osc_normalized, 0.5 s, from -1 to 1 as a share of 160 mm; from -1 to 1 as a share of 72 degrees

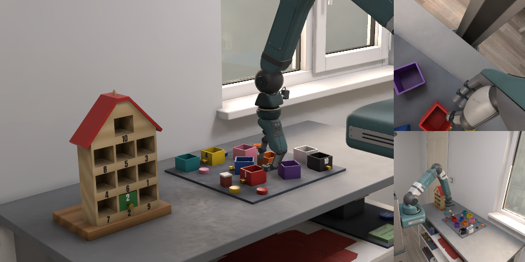R 499 86 86, 61 -4 -80, -79 6 -61, 19, tips 15 30 125, 21 64 125, 4 64 125. Base. Camera -755 1270 638, 77 -58 -26, -61 -79 -3

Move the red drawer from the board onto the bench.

[0.127, 0.004, -0.244, -0.002, 0.008, -0.007, 0.60, 0.000, 0.000, 0.000, 0.000, 0.000, 0.000, 0.000, 0.000, 0.000, 0.000, 0.000, 0.000]
